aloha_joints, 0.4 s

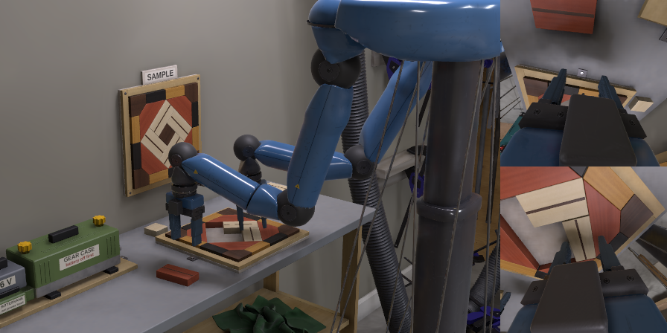R joints -46 21 84 0 -110 92, 406 120 58, -5 -5 -100, -72 -69 7, 54. L joints 17 9 105 0 -114 76, 458 333 71, -1 -1 -100, 100 5 -1, 63. Torso joints 752. Base. Camera -868 1646 852, 61 -73 -30, -76 -64 0
[0.299, 0.152, 1.827, 0.001, -1.993, 1.322, 0.67, -0.798, 0.373, 1.470, 0.002, -1.913, 1.603, 0.57, 0.752, 0.000, 0.000, 0.000]

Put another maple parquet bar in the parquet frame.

[0.062, 0.169, 1.806, 0.007, -1.987, 1.561, 0.67, -0.684, 0.161, 1.827, 0.000, -1.987, 1.655, 0.57, 0.752, 0.000, 0.000, 0.000]
